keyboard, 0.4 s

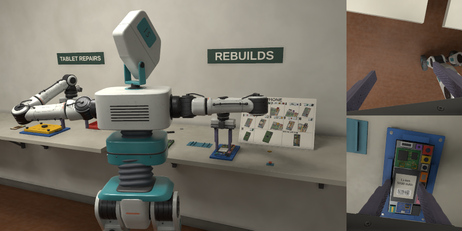R 258 583 1564, 1 100 0, 92 -1 -40, 60. L -568 437 1603, 0 100 0, 99 0 -11, 128. Base. Camera 616, -1 24 97, 100 4 0

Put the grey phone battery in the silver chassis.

R> r3 s1
